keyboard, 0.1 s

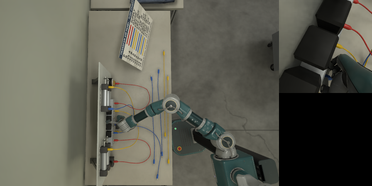R -173 1269 -145, -33 76 -56, 2 60 80, 0, tips 16 36 106, 18 57 108, 7 45 63, -10 42 56, -20 38 54. Camera 1320, 0 100 7, 100 0 0

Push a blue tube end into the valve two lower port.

-
